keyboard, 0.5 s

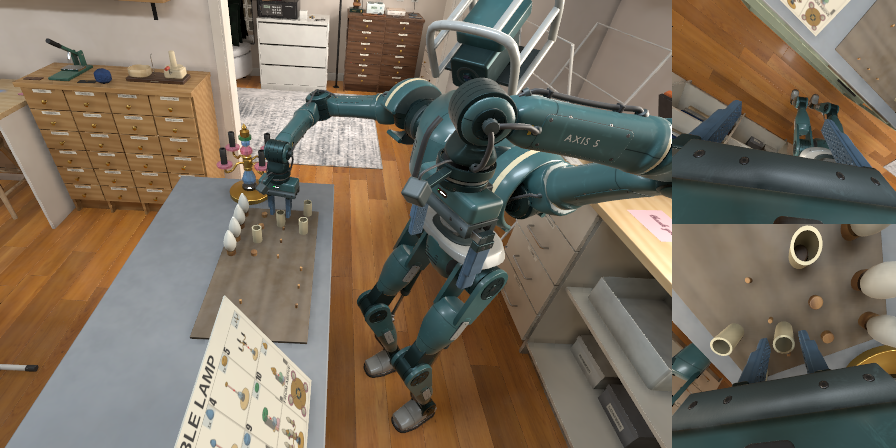R -134 705 943, 0 100 0, -97 0 23, 40. L 170 362 406, 0 100 0, -40 0 92, 110. Base. Camera 763, 3 62 79, 100 -5 0

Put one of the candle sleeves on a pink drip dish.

R> f17 s1
